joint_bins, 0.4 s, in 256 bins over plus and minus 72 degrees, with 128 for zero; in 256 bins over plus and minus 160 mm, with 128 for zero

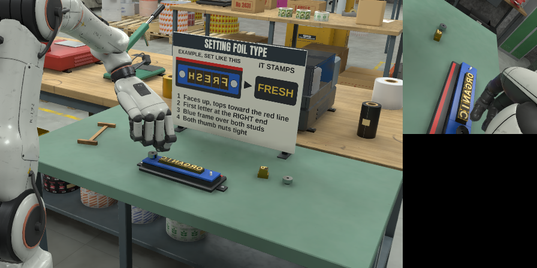R joints -11 18 96 -64 106 96, 563 -30 57, 2 1 -100, -37 -93 -1, 18, tips 24 39 154, 24 95 156, 9 62 105, -14 57 94, -30 55 84. Torso joints 413. Base. Camera -450 -521 553, 88 31 -37, 35 -94 4

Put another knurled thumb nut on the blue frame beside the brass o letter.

132 107 148 126 99 148 34 128 128 128 128 128 128 128 128 128 128 128 128 128 128 128 128 128 128 128
